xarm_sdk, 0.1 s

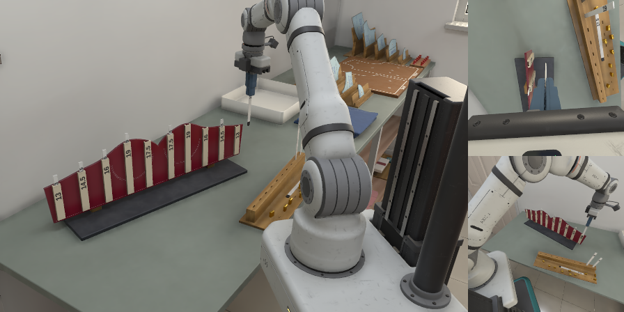R 31 -657 279, 0 -1 -100, -51 86 -1, 1. Base. Camera 461 682 768, -25 -85 -46, -97 26 4
arm.set_servo_cartesian([31.1, -657.2, 279.2, -179.7, -0.2, -149.6])
arm.set_gripper_position(6)
base.move(0.0, 0.0, 0.0)

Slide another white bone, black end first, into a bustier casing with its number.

arm.set_servo_cartesian([46.9, -679.1, 278.4, -179.5, 0.1, -152.3])
arm.set_gripper_position(0)
base.move(0.2, 0.0, 0.0)
